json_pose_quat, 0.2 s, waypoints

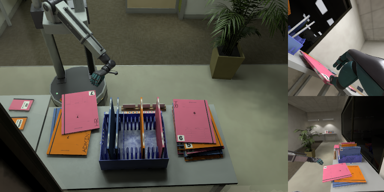R 597 217 71, 65 -52 -56, 42 -37 83, 26, tips 15 27 122, 21 68 123, 4 68 122, -13 68 120, -27 70 108. Base. Camera 1842 262 1359, -63 17 -76, 22 97 3
{"arm": {"position": [0.597, 0.217, 0.071], "rotation": [0.423, 0.801, 0.369, 0.208], "gripper": 0.026, "thumb": [0.015, 0.027, 0.122], "index": [0.021, 0.068, 0.123], "middle": [0.004, 0.068, 0.122], "ring": [-0.013, 0.068, 0.120], "little": [-0.027, 0.070, 0.108]}, "base": [0.000, 0.000, 0.000]}

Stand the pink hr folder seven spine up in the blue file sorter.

{"arm": {"position": [0.605, 0.223, 0.032], "rotation": [0.425, 0.795, 0.381, 0.205], "middle": [0.004, 0.069, 0.122], "little": [-0.028, 0.070, 0.108]}}
